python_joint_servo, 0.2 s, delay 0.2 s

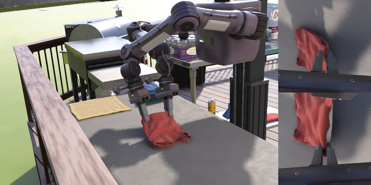R joints 84 16 -100 105 -58 -16 163, 403 101 872, 13 37 -92, 21 -91 -34, 8. L joints 104 -3 -132 71 -77 26 -20, 515 106 876, -10 35 -93, 4 -93 -36, 8. Torso joints 717. Base. Camera 987 1235 1375, -35 -89 -30, -92 39 -7
right.servo_j([1.463, 0.274, -1.739, 1.831, -1.004, -0.271, 2.848])
right.gripper.move(0.008)
left.servo_j([1.823, -0.051, -2.309, 1.231, -1.339, 0.454, -0.352])
left.gripper.move(0.008)
torso.move(0.717)
base.move(0.000, 0.000, 0.000)

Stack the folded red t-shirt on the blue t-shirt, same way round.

right.servo_j([1.562, 0.230, -1.696, 1.837, -1.145, -0.181, 2.859])
right.gripper.move(0.006)
left.servo_j([1.917, 0.071, -2.238, 1.331, -1.328, 0.502, -0.290])
left.gripper.move(0.004)
torso.move(0.719)
